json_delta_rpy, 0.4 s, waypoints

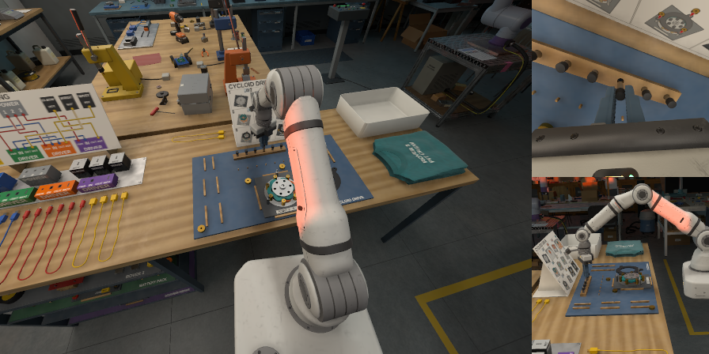R 695 72 74, 1 0 -100, 54 -84 0, 13. Base. Head -6 52. Camera -1 142 708, 61 -7 -79, -11 -99 0

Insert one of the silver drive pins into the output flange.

{"arm": {"position": {"x": -53.7, "y": -18.9, "z": 43.9}, "rotation": {"roll": 0.0, "pitch": 0.1, "yaw": 7.8}, "grip": 0.00}, "base": {"forward": -0.1, "left": 0.0, "turn_left": 0.0}, "head": {"pan": -0.7, "tilt": -0.1}}
